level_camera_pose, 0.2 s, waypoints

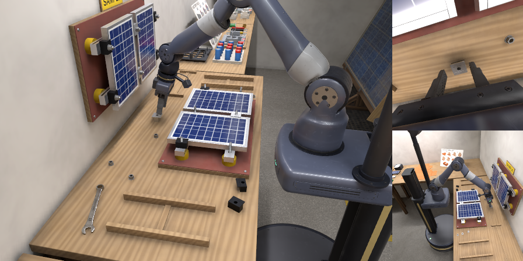R -130 548 1074, -21 98 4, -17 1 -99, 50. Base. Camera 604, 0 52 86, 100 -1 0
R467637518479598504483501401050 B500500500

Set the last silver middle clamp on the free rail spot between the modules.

R463645519479598504484501401050 B501500500
